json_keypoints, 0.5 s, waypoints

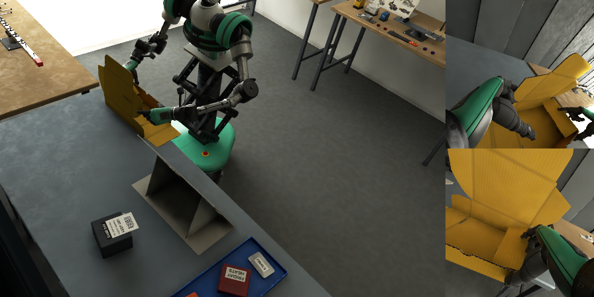R 517 -54 869, 22 26 -94, 97 -4 22, 65, tips 16 -8 123, 16 100 125, 6 44 75, -10 40 66, -21 39 59. L 595 211 943, -11 -90 -41, -99 12 -1, 66, tips 15 12 123, 15 -93 126, 6 -45 75, -10 -40 66, -21 -39 60. Base. Camera 1421 1293 2059, -57 -43 -70, -69 71 12
{"right": {"points": [489.6, -85.0, 982.2, 475.1, -52.1, 860.0, 558.1, -55.8, 878.9], "thumb": [15.8, -8.2, 123.1], "index": [15.6, 100.5, 125.3], "middle": [6.1, 43.6, 74.5], "ring": [-10.0, 40.4, 66.1], "little": [-21.0, 39.4, 59.2]}, "left": {"points": [607.6, 319.5, 992.2, 551.8, 216.4, 942.2, 637.3, 205.6, 943.2], "thumb": [15.4, 12.1, 123.1], "index": [15.3, -93.3, 126.4], "middle": [6.2, -44.9, 75.1], "ring": [-10.0, -40.4, 66.0], "little": [-21.5, -39.4, 60.1]}, "base": [0.0, 0.0, 0.000]}

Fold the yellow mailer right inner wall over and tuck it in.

{"right": {"points": [491.8, -86.3, 977.4, 481.4, -53.7, 857.1, 550.0, -56.7, 870.8], "thumb": [15.9, -7.5, 123.6], "index": [14.7, 91.6, 127.1], "middle": [6.1, 43.7, 73.8], "ring": [-9.9, 39.9, 65.7], "little": [-21.5, 39.6, 59.0]}, "left": {"points": [570.9, 354.0, 987.1, 501.8, 276.2, 912.1, 585.7, 243.1, 924.3], "thumb": [15.4, 12.2, 123.3], "index": [15.0, -104.6, 124.1], "middle": [6.1, -44.3, 75.0], "ring": [-10.1, -40.5, 66.0], "little": [-21.6, -39.9, 60.7]}, "base": [-0.1, 0.0, 0.000]}
